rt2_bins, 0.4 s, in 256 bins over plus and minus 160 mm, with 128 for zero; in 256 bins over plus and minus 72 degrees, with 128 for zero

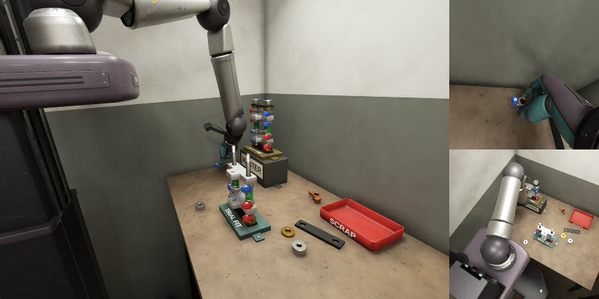R 438 290 36, -27 11 -96, 40 92 0, 8, tips 15 31 124, 15 64 125, 6 44 70, -10 40 62, -21 39 55. Base. Camera 165 -512 372, 33 89 -30, 93 -36 -6

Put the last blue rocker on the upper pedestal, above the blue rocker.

0 110 78 187 128 128 146 255 129 132 127 129 124 126 128 128 124 128 128 126 127 129 126 128 128 128
